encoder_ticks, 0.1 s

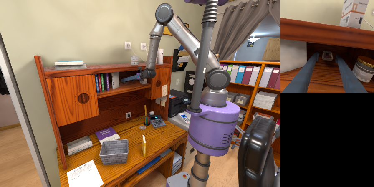R joints -46 38 133 34 -65 -6, 755 448 679, 93 22 -30, 24 -97 1, 105. Torso joints 445. Camera -546 785 957, 89 -34 -31, -35 -94 1
1524,2484,3565,2440,1304,1983,105,445

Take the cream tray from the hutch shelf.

1552,2496,3547,2394,1312,1993,105,445
